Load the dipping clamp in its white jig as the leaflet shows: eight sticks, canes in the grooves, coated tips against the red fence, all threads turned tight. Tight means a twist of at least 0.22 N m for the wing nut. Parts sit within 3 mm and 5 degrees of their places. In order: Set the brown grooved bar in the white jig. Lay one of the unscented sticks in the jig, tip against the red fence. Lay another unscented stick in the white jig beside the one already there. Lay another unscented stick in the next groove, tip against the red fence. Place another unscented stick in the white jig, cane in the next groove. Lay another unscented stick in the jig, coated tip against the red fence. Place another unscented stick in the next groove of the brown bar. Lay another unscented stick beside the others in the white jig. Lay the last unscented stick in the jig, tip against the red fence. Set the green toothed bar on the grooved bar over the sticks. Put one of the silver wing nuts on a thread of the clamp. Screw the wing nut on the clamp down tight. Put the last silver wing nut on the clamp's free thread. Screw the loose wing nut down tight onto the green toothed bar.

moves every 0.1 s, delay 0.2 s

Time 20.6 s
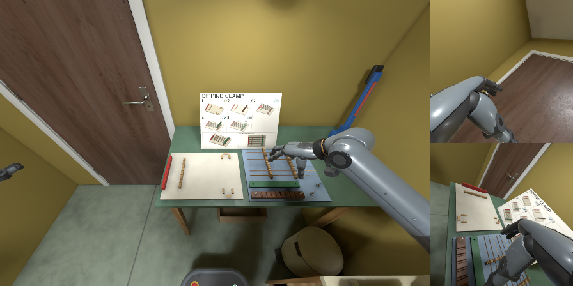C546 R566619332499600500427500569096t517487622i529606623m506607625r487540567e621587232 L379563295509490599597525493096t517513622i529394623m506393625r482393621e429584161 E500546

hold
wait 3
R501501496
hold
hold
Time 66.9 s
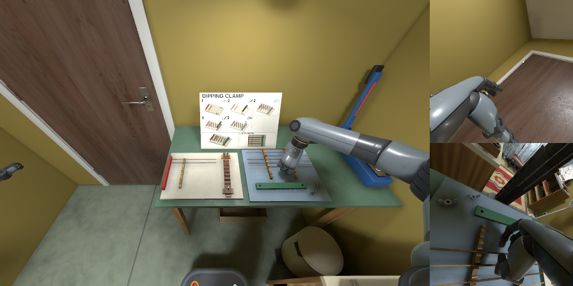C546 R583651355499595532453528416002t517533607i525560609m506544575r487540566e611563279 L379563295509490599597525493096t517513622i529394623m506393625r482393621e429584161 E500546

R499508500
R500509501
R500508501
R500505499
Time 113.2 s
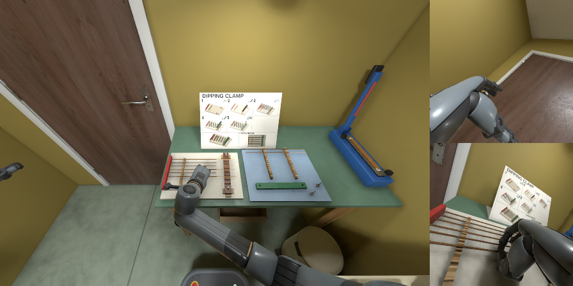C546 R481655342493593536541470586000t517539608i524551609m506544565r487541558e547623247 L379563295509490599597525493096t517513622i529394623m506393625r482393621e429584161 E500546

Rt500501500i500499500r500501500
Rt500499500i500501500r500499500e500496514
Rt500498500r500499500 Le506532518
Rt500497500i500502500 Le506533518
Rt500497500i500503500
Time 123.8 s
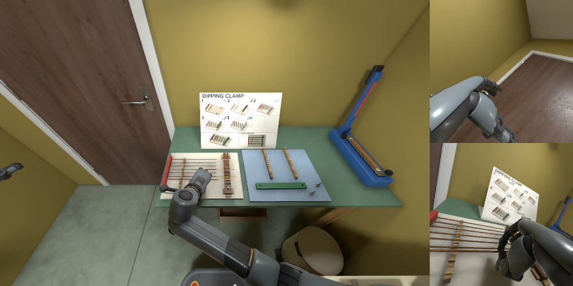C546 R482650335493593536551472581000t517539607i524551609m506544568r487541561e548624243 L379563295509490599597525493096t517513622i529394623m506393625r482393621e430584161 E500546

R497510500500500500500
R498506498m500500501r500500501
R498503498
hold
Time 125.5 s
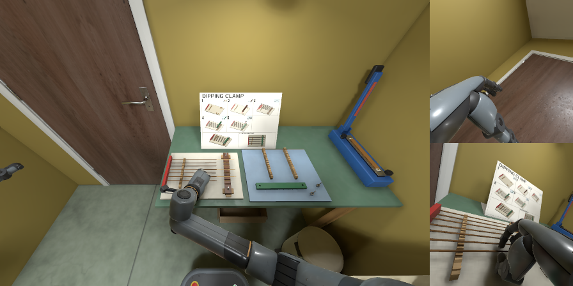C546 R480656337494593536551472582001t517533607i525559609m506544571r487540564e548623249 L379563295509490599597525493096t517513622i529394623m506393625r482393621e430584161 E500546

R500499498m500500501
R501498498
R501497497
R501492496
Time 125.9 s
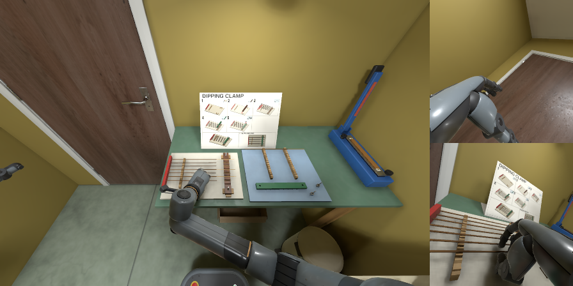C546 R480655337493593536551472582002t517533607i525559609m506543574r487540566e548623249 L379563295509490599597525493096t517513622i529394623m506393625r482393621e430584161 E500546

R501485493
R507479495502500500500
R516474502504500499500
R527476510508500498500
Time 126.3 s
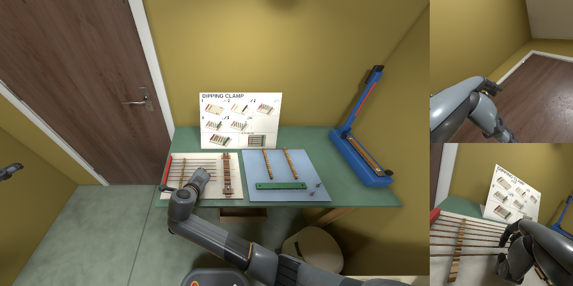C546 R481650335493593536551472582002t517533607i525559609m506543574r487540566e548623248 L379563295509490599597525493096t517513622i529394623m506393625r482393621e430584161 E500546

R538485515512499497500e531498511
R545494518513499497500e538496510
R548496520511499497500e537494508 Le506532518
R548497520508499498500e533493507 Le506533518
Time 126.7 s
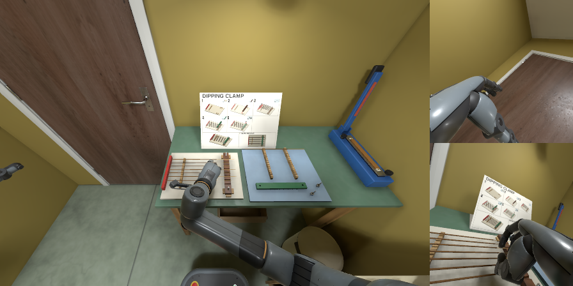C546 R494642341496588548549460577002t517533607i525559609m506543574r487540566e558623248 L379563295509490599597525493096t517513622i529394623m506393625r482393621e430584161 E500546

R548498520505500499500e531492507 Le506533519
R547500520503500499500 Le507533519
R547500520501500499500
R548501521499500499500
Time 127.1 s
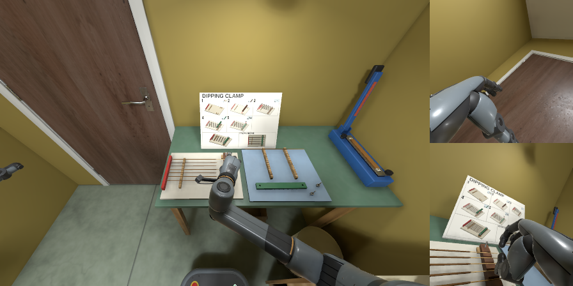C546 R515640351497582557548451573002t517533607i525559609m506543574r487540566e575621248 L379563295509490599597525493096t517513622i529394623m506393625r482393621e429584161 E500546

R548501521
R548501520499500500500e520488511
R547501520499500500500e519487513
R547500520499501499500e516487514
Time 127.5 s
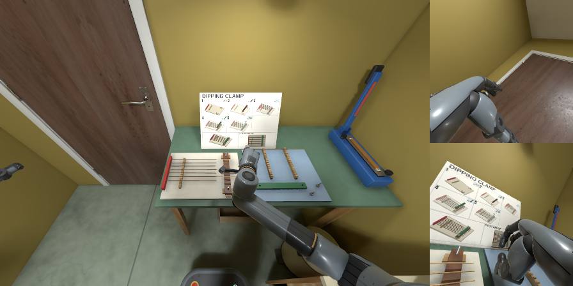C546 R535640360498583556547452574002t517533607i525559609m506543574r487540566e586617247 L379563295509490599597525493096t517513622i529394623m506393625r482393621e429584161 E500546

R548501521498501499500e514486515
R547503521497500500500e511486516
R546506521495500500500e509486519 Le505531518
R543510520494500500500e506487523 Le506533518
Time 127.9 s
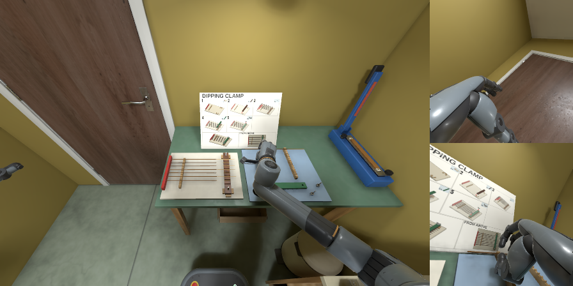C546 R555641370499585553547454575002t517533607i525559609m506543574r487540566e596611248 L379563295509490599597525493096t517513622i529394623m506393625r482393621e430584161 E500546

R539514520493500500500
R530518517493500500500
R517520512
R507516506498500500500
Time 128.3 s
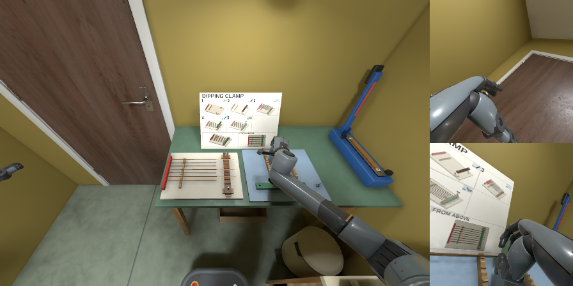C546 R573646380498589545547461579002t517533607i525559609m506544574r487540566e602605252 L379563295509490599597525493096t517513622i529394623m506393625r482393621e429584161 E500546

R501508502
hold
hold
hold
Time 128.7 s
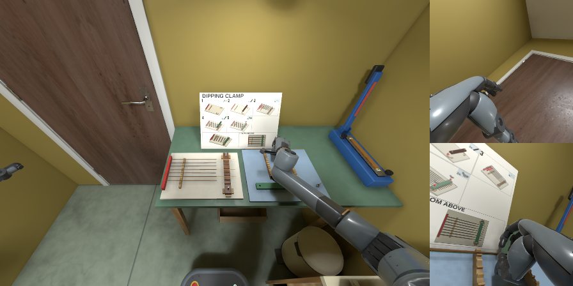C546 R576652383498591542547464581002t517533607i525559609m506544574r487540566e600605256 L379563295509490599597525493096t517513622i529394623m506393625r482393621e430584161 E500546

hold
R501505499500500499500
R501509501
R500509502
R500507502
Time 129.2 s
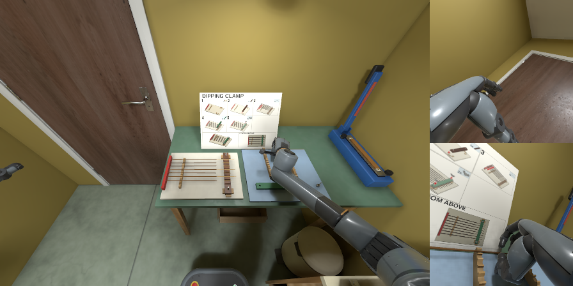C546 R576653383499591542546463581002t517533607i525559609m506544574r487540566e600605256 L379563295509490599597525493096t517513622i529394623m506393625r482393621e430584161 E500546

R500505500
R500502499
hold
hold
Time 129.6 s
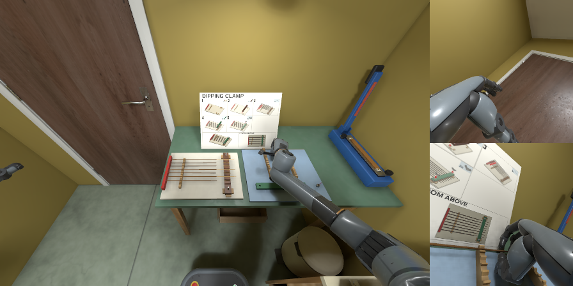C546 R576655384499591542546463581002t517533607i525559609m506544574r487540566e598606257 L379563295509490599597525493096t517513622i529394623m506393625r482393621e430584161 E500546

R500501498
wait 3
Rt500505500i499495500
hold
Ri499495500
Rt500503500i499495499
Rt500503500
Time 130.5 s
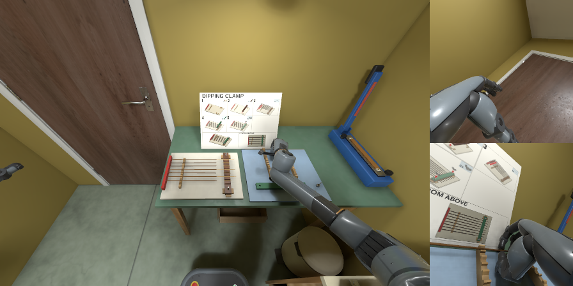C546 R576656385499591542546463581000t517537607i525556609m506544574r487540566e598606257 L379563295509490599597525493096t517513622i529394623m506393625r482393621e429584161 E500546

Rt500499500i500499500
Rt501501498i500498498m500500499r500500499
Rt501502498i500497498m500500497r500500497
R501498498t501504498i500496498
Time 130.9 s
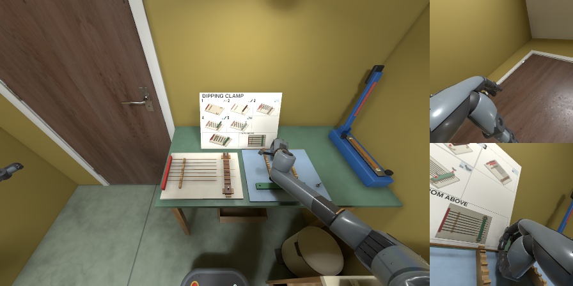C546 R576655385499591542546463581000t517538608i524553609m506544574r487540566e598606257 L379563295509490599597525493096t517513622i529394623m506393625r482393621e429584161 E500546

R500492497i500497499m500500497r500500497
R499483495m500500497r500500497
R497473491501500500500m500500497e504492508
R487473484503500500500m500500497r500500497e503496503 Le506532518
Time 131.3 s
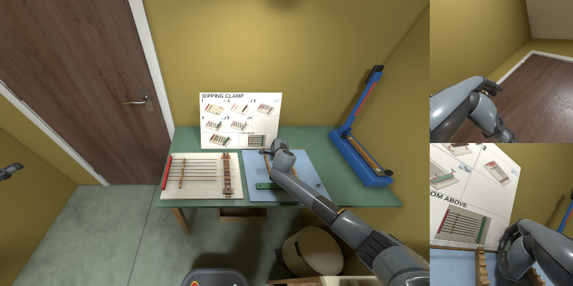C546 R576654384499591542546463581000t517539606i524551608m506544571r487540563e598606257 L379563295509490599597525493096t517513622i529394623m506393625r482393621e429584161 E500546

R472483475505500500500m500500497e494507497
R461494469507500501500e486515493
R456498468508500501500m500501498r500501499e483517493 Le506532518
R455500468508500500500e480517494 Le506532518
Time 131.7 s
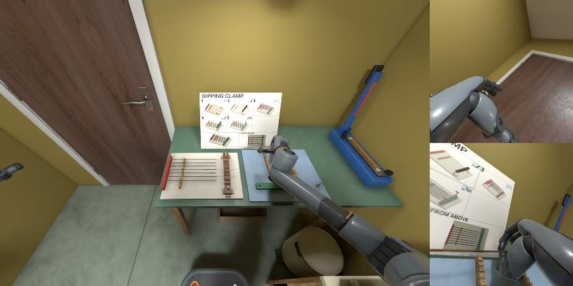C546 R570644378499589546546460579000t517539606i524551608m506544567r487540560e601605253 L379563295509490599597525493096t517513622i529394623m506393625r482393621e429584161 E500546

R455500468508500500500e479516495
R455500468508499501500e479515496 Le506532518
R455500467508499501500r500501499e478514497 Le506533518
R456501468508500500500e477513499
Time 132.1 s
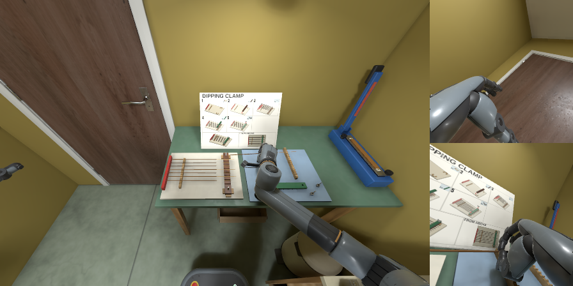C546 R551642365498583556547451574000t517539606i524551608m506545566r487541559e596612245 L379563295509490599597525493096t517513622i529394623m506393625r482393621e429584161 E500546

R456501468508500500500e476513501 Le506532518
R456500469508500501500e476512502 Le506533518
R456500469508499501500e475511503
R456500468508499500500e473510503
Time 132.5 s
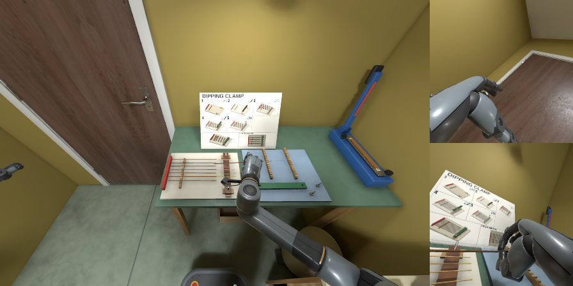C546 R532642352497575566547443567000t517539606i524551608m506545566r487542558e588617239 L379563295509490599597525493096t517513622i529394623m506393625r482393621e429584161 E500546

R456500468508500500500e472509504 Le506532518
R455500468508500501500e471509505
R456500469508499501500e470508506
R456500469507499501500e468506506
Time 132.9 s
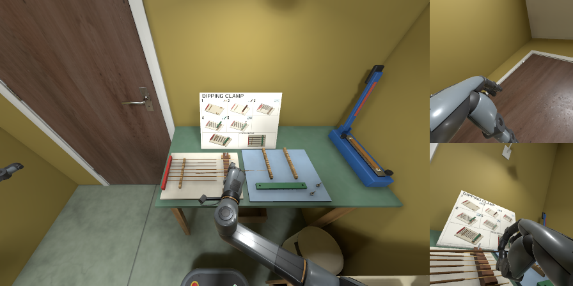C546 R513641338497567574548436560000t517539606i524551608m506545566r487542558e579622237 L379563295509490599597525493096t517513622i529394623m506393625r482393621e429584161 E500546

R457500470507500500500 Le505531518
R463500474507500500500
R472500480505500500500
R483500487503500501500
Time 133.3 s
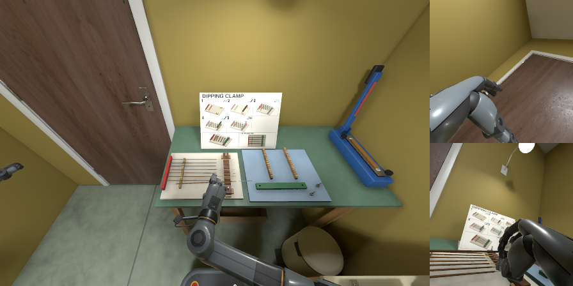C546 R494640325496558581548430552000t517539606i524551608m506545566r487542558e567625236 L379563295509490599597525493096t517513622i529394623m506393625r482393621e429584161 E500546

R492501493
R499501497500499500500
R500501499
hold
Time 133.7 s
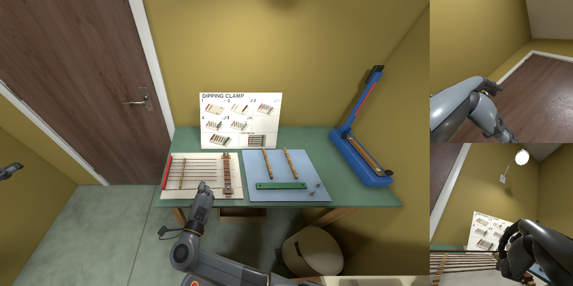C546 R485639319496553585549427548000t517539606i524551608m506545566r487542558e560625235 L379563295509490599597525493096t517513622i529394623m506393625r482393621e430584161 E500546

hold
hold
R500502501497500500500
R500503503493500500500
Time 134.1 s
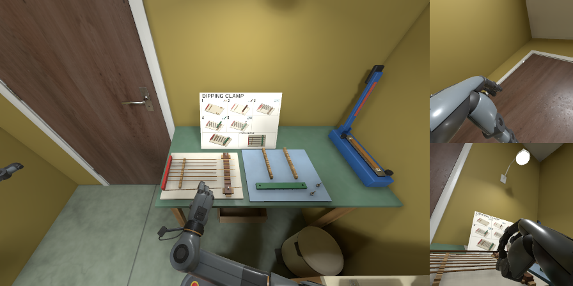C546 R485639319495553584548427549000t517539606i524551608m506545566r487542558e560625235 L379563295509490599597525493096t517513622i529394623m506393625r482393621e429584161 E500546

R499503504489501500500
R498504505487501501500
R498505506486501501500
R498505507486501500500
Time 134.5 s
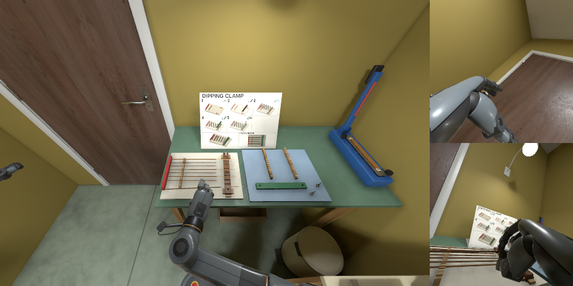C546 R485641321496563577549434557000t517539606i524551608m506545566r487542558e559626234 L379563295509490599597525493096t517513622i529394623m506393625r482393621e429584161 E500546

R498505507486500500500
R498505507486500501500
R498506507486501501500
R498505507486501500500
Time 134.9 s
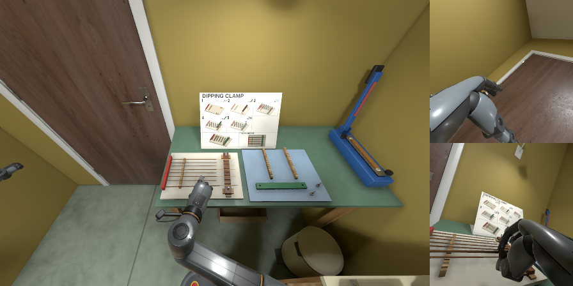C546 R484643324495578562550448569000t517539606i524551608m506545566r487542558e554626233 L379563295509490599597525493096t517513622i529394623m506393625r482393621e429584161 E500546

R498505506486500500500e485497518
R498506507486501500500e490496526 Le506532518
R498511510489501500500e493496530
R498516511493500500500e496495530
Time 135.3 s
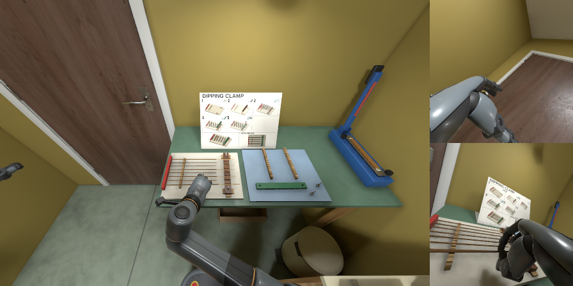C546 R483646327496590544550464578000t517539606i524551608m506545566r487542558e548625234 L379563295509490599597525493096t517513622i529394623m506393625r482393621e430584161 E500546

R498517509497500500500e500495528 Le505532518
R498515506e502495526 Le506532518
R498512503e499496519
R498509500e496497512
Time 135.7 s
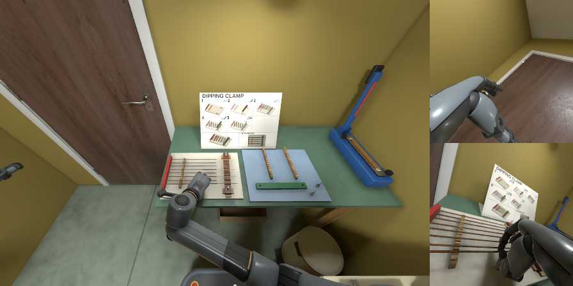C546 R481652331496593536551471581000t517539606i524551608m506545566r487542558e548624243 L379563295509490599597525493096t517513622i529394623m506393625r482393621e429584161 E500546

R498506498
R498503498
hold
hold
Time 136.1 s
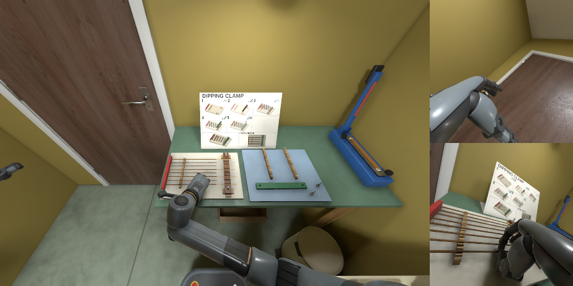C546 R480656332496593536551471581000t517539606i524551608m506545566r487542558e548623246 L379563295509490599597525493096t517513622i529394623m506393625r482393621e430584161 E500546

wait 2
Rt500501500i500499499
Rt501500500i500499500
R500500499t500499500i500501500
Rt500498500i500502500
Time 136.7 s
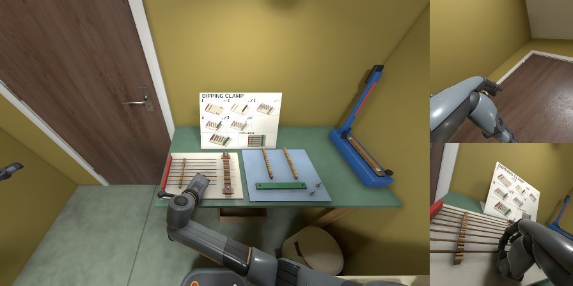C546 R480656332496593536551471581000t517539606i524551608m506545566r487542558e548623246 L379563295509490599597525493096t517513622i529394623m506393625r482393621e430584161 E500546

Rt500497500i500503500
Rt500497500i500503500
Rt500496500i500506500m500499503r500499503
Rm500500506r500499505
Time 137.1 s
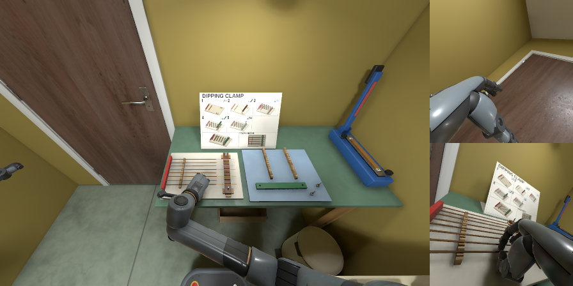C546 R480655332496593536551471581000t517538607i525553609m506545566r487542558e548623246 L379563295509490599597525493096t517513622i529394623m506393625r482393621e430584161 E500546

Rt500498501m500500506r500498506
Rt501499501m500500506r500499505
Rr500499504
R500499498r500500502
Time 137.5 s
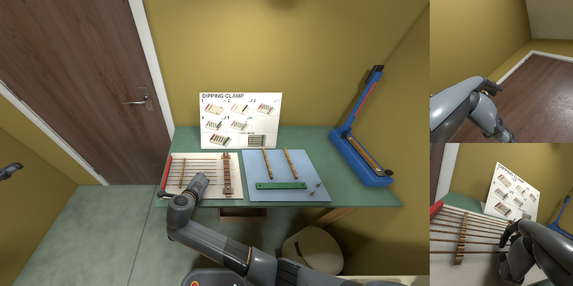C546 R480655332496593536551471581001t517534607i525559609m506544571r487541563e548623246 L379563295509490599597525493096t517513622i529394623m506393625r482393621e430584161 E500546

R501498497m500500501r500500501
R501496497
R501490495
R501481491501500499500
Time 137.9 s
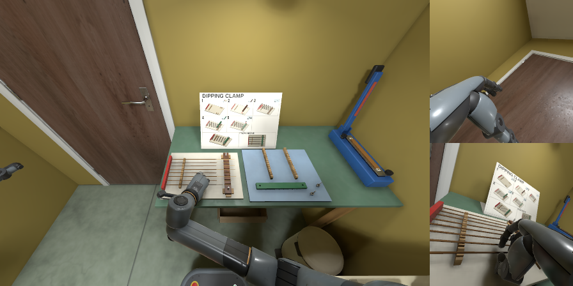C546 R480655331496593536551471581002t517533608i525559609m506544574r487540566e548623246 L379563295509490599597525493096t517513622i529394623m506393625r482393621e430584161 E500546

R503478490504498496500
R506483493508496491500
R508488496511495487500
R509490498512494486500
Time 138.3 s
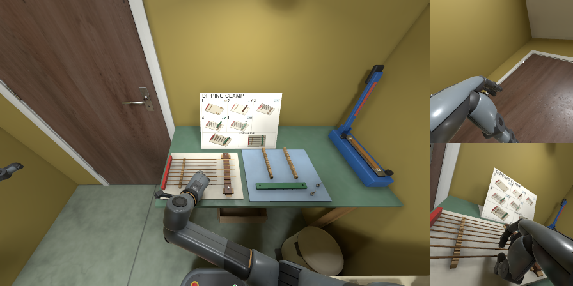C546 R481648329498592538549468581002t517533608i525559609m506544575r487540566e549624245 L379563295509490599597525493096t517513622i529394623m506393625r482393621e430584161 E500546

R509491498512494486500
R509491498511494487500
R508493497510495488500e513495516
R506494498508496491500
